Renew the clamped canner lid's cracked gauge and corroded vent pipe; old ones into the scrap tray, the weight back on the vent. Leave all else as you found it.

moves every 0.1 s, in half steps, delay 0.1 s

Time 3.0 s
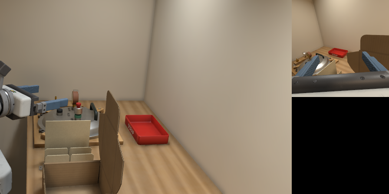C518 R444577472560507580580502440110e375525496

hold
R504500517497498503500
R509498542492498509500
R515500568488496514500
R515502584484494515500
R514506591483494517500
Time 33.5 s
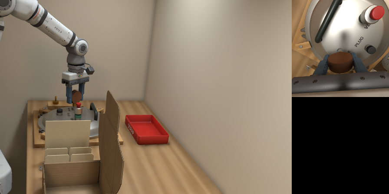C518 R436627597501600501458502409054e382526534

R500500500495396503500
R500500500496396502500
R500498500496402502500
R500494500496436502500
R500490500497474500500
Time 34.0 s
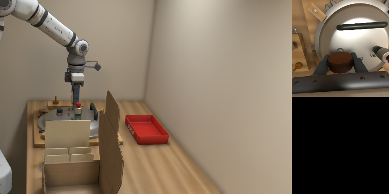C518 R436626597500600500546500411054e382526535

R500490497
hold
R500498500
hold
R500494500
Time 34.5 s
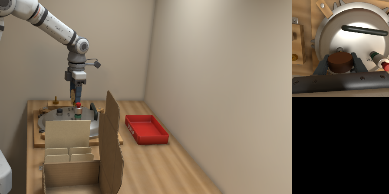C518 R436625597500600500550500413054e382526534

R506470500501502498500
R518444500501502496500
R552448500505506485500
R591470502508512475500
R612492502509514471500
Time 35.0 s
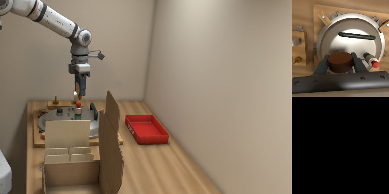C518 R446616597510599503546498411054e381525532

R616500503511514469500
R619504503512514468500
R619504503512514465500
R619504503512516465500
R619504503513516466500
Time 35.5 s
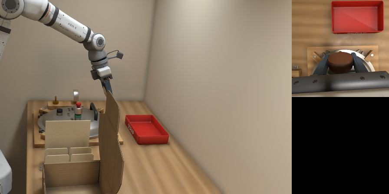C518 R474616598535593509534496406054e388527536

R621504501512514468500
R618504501510514467500
R615506502510514467500
R605512501511512469500
R577532500508508478500
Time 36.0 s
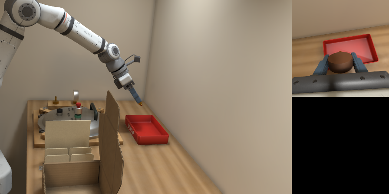C518 R505618598561579511520498402054e400532541

R544546501505506485500
R517536502
hold
hold
hold
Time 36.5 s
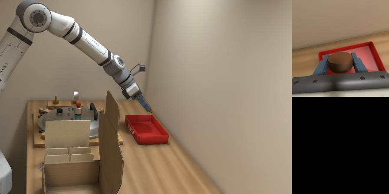C518 R513624598568573511516500401054e408537545

R499528502
R496554502
R495568503
R493564502502498501500
R493552502
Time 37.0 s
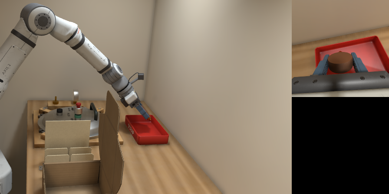C518 R513637599567573511517500401054e412540549

R496540499
R497526500
R497518500
R497510500
hold
